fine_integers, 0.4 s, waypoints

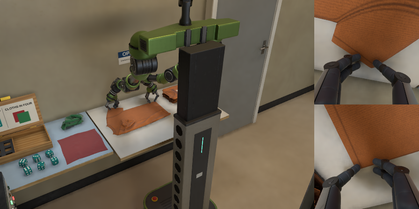R 639 -142 819, 1 0 -100, 26 97 0, 28, tips 0 -23 145, 12 22 147, -12 22 147. L 718 189 819, 24 -4 -97, -10 99 -6, 27, tips 0 23 145, 12 -22 146, -12 -21 146. Base. Camera -1080 842 1981, 73 -44 -52, -52 -85 -1
63912,-14168,81924,4119,31093,19,2794,0,-2322,14537,1152,2206,14675,-1151,2158,14655,71756,18925,81912,-1534,28921,-706,2742,0,2297,14544,1152,-2166,14636,-1152,-2144,14637,0,0,0

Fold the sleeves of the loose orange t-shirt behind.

63910,-14212,81735,4129,31096,16,2840,0,-2353,14533,1152,2241,14670,-1151,2081,14644,71809,18956,81470,-1536,28931,-705,2781,0,2329,14555,1152,-2220,14666,-1152,-2181,14647,-10,10,-1
